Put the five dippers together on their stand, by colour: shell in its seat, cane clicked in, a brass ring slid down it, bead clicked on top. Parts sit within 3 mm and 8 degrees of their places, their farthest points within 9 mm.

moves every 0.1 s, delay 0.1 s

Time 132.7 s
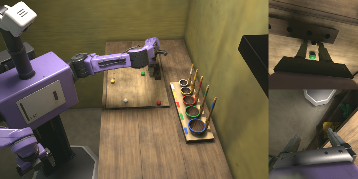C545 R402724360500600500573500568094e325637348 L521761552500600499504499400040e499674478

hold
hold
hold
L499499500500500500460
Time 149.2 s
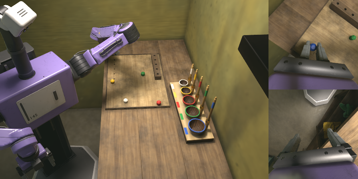C545 R402724360500600500573500568094e326637348 L467742584551582528547501412025e488661511

L553473435499518500500e503473426
L553474435499518500500e498478424
L553475434499518500500e492483424
L553475434499518500500e487487424
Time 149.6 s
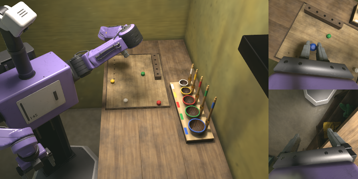C545 R402724360500600500573500568094e325637348 L485733563555582517529501404025e490652487

L553476434499518500500e481490426
L553476434499518500500e476493430
L553475434500518499500e471495435
L552475434500518499500e469497442
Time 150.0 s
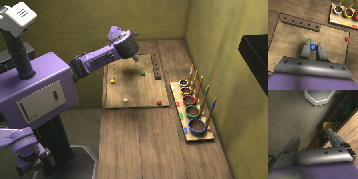C545 R402724360500600500573500568094e325637348 L502725542557582506509500400025e485648462

L552475434500517499500e467498449
L552475434499517500500e468499457
L553475434499518500500e470500465
L553475434499518500500e474500473
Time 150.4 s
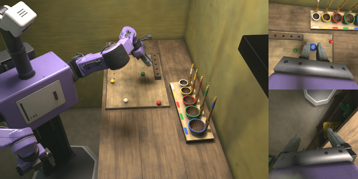C545 R402724360500600500573500568094e326637348 L519717520557582495490501401025e474648443

L553475434500518500500e478500479
L552475434500517499500e482500484
L552475434499517499500e488500490
L552474434499517499500e493500495
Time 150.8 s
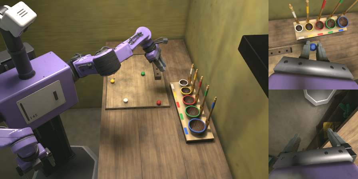C545 R402724360500600500573500568094e325637348 L536709498554582484470501405025e467648435

L552474434499518499500e499499500
L552474434499518499500e504500503
L552475434499518499500e509500507
L552476435500517499500e515502511
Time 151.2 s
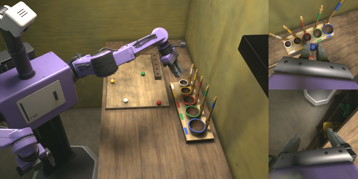C545 R402724360500600500573500568094e325637348 L553701476550582473452500412025e465648434

L552477434500516500500e519504514
L553478434499514499500e524507517
L552479435499512499500e528511520
L548484441499509499500e530515520
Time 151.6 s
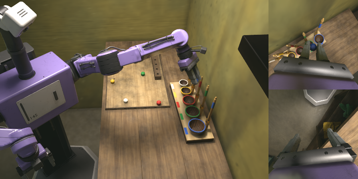C545 R402724360500600500573500568094e325637348 L570693455543583464436500423025e471649438

L542490448499506499500
L531496462
L520501476
L511503488
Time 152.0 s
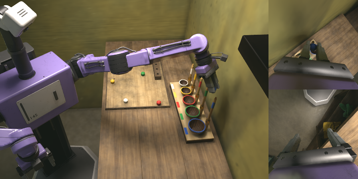C545 R402724360500600500573500568094e325637348 L585690437540583461430500429025e480654445

hold
hold
L501500500
hold
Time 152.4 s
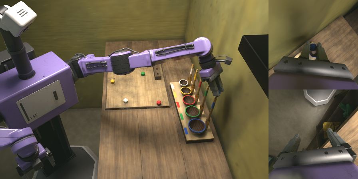C545 R402724360500600500573500568094e325637348 L587691434541582460430500429025e482656446

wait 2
L500505500
L499511500
L499515500
L500515500
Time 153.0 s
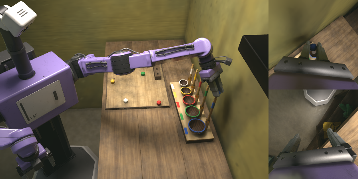C545 R402724360500600500573500568094e325637348 L588692434541582460430500429025e482657445

L500511500
hold
hold
hold
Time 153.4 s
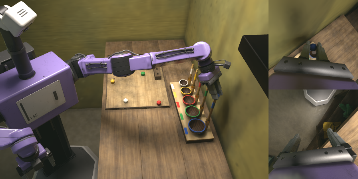C545 R402724360500600500573500568094e325637348 L588696434541582460430500429025e482658444

hold
L500500500500500500511
hold
hold
hold
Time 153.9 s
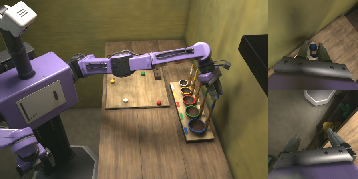C545 R402724360500600500573500568094e325637348 L588696434541582460430500429036e482658444

L500496500
L500490499
L501485498e502499504
L501482498
L502484498
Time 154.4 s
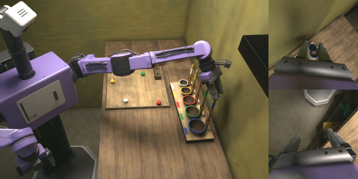C545 R402724360500600500573500568094e325637348 L588694434541582460430500429036e482657445

L501490500
hold
L500498500
hold
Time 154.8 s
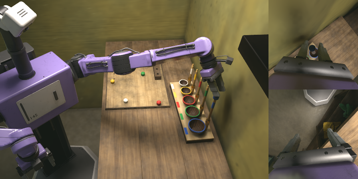C545 R402724360500600500573500568094e325637348 L588690433541582460430500429036e483657446

L500499499500500500471
hold
L500500500
hold
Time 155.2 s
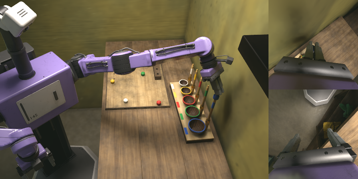C545 R402724360500600500573500568094e325637348 L588690433541582460430500429003e483656447

L500503500
L501508499
L501513498
L502515498
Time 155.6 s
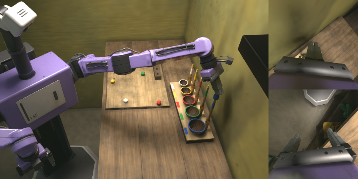C545 R402724360500600500573500568094e325637348 L588691433541582460430500429004e483657446

L501514499
hold
hold
hold
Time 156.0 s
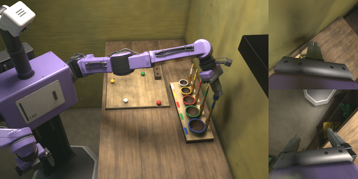C545 R402724360501600500573500568094e325637348 L588692433542581459430501429004e483657446

L501503501
L500494502
L500492502
hold
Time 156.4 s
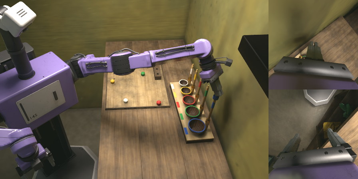C545 R402724360500600500573500568094e325637348 L588692433541582460430500429004e483657446

L498494501
L498497500500500500532
hold
hold
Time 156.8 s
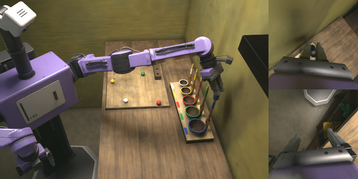C545 R402724360500600500573500568094e325637348 L588689433541582460430500429034e483656447

hold
L500501500
L499505501e500505495
L499512501e499506493
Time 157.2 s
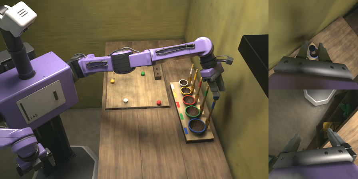C545 R402724360500600500573500568094e325637348 L588690433541582460430500429036e483656447

L499517502e498507492
L499518502
L498513502
hold
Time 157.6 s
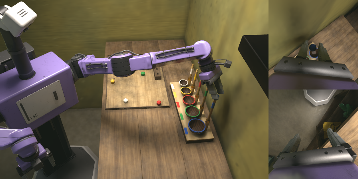C545 R402724360500600500573500568094e325637348 L588695434541582460430500429036e483658445

hold
hold
hold
L500500500500500500464
hold
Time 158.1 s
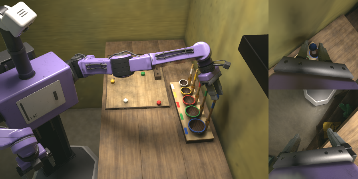C545 R402724360500600500573500568094e325637348 L587696434541582460430500429036e482658444

L500500500
hold
L500499500
L500497500
L500496500
hold
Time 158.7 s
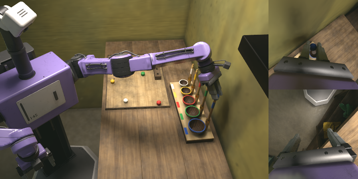C545 R402724360500600500573500568094e325637348 L587696434541582460430500429025e482658444

hold
hold
hold
L500502500
L500503500
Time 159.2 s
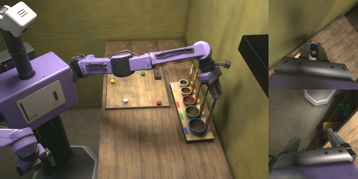C545 R402724360500600500573500568094e325637348 L587695434541582460430500429025e482658444

L500503500
hold
hold
L499500500500500500521
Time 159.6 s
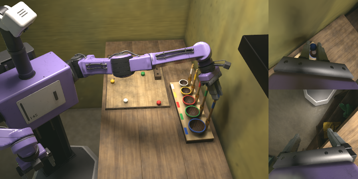C545 R402724360500600500573500568094e325637348 L588696434541582460430500429025e482658444

hold
hold
L500500500
L500498500
L500491500
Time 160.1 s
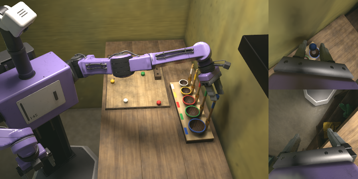C545 R402724360500600500573500568094e325637348 L587696434541582460430500429046e482658444

L499482501
L496476505
L492475512
L482483527501501500500e488485497
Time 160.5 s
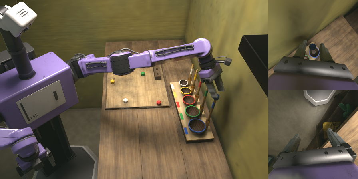C545 R402724360500600500573500568094e325637348 L587691435541582460430500429046e482656445

L472496541e483484492
L463510554502501501500e481485489
L458522561502501502500e483487491
L455530564502501503500e488491494
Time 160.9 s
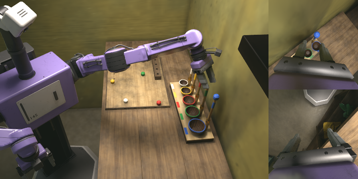C545 R402724360500600500573500568094e325637348 L578690448540583460429501429046e477651444

L455535565502501503500e493494498
L455537564503501503500e498497501
L455538565503501503500e503499505
L455538564503501503500e508501508
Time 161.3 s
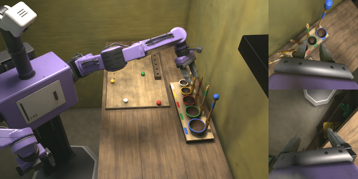C545 R402724360500600500573500568094e325637348 L563701469538584462429501430046e474648442

L455538565503501504500e512503512
L455538565503501504500e516505516
L455539565503501503500e519507520
L455539564503501503500e522509524
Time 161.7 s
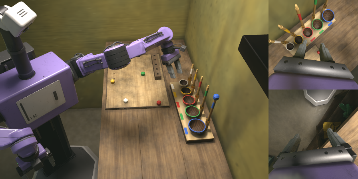C545 R402724360500600500573500568094e325637348 L549713491535587464428500431046e477649446

L456538564503501503500e524512528
L456537564503501503500e526514533
L456537564503501503500e526516538
L456538563503501503500e526519542
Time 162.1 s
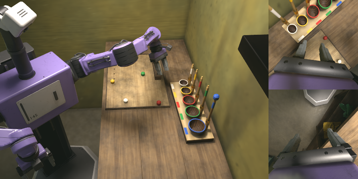C545 R402724360500600500573500568094e325637348 L534726512532589466427500432046e485652455

L456539563503501503500e524522546
L456540562503500503500e522525550
L458541561503500502500e519528552
L463540554502500502500e515528550
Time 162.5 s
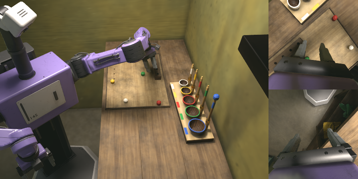C545 R402724360500600500573500568094e325637348 L520739533529590468426500432046e493659470

L469538545e510526545
L479530530
L487522518501500500500
L494512508
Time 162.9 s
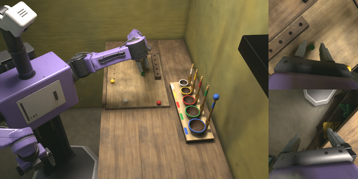C545 R402724360500600500573500568094e325637348 L510751548528591469426500433046e497667486

L497507503
hold
hold
hold
